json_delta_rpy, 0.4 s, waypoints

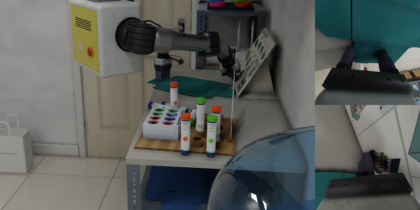R 746 46 895, 56 14 -82, 62 -73 30, 0. L 472 312 875, -8 -4 -100, -90 -43 8, 63. Base. Camera -741 -1607 1528, 49 80 -34, 85 -52 0

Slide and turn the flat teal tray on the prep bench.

{"right": {"position": {"x": 9.7, "y": -13.9, "z": -2.2}, "rotation": {"roll": -1.1, "pitch": -1.3, "yaw": 0.2}}, "left": {"position": {"x": -11.6, "y": -8.2, "z": -5.2}, "rotation": {"roll": -0.6, "pitch": 1.6, "yaw": -0.3}, "grip": 0.63}, "base": {"forward": -0.1, "left": -0.2, "turn_left": 0.0}}
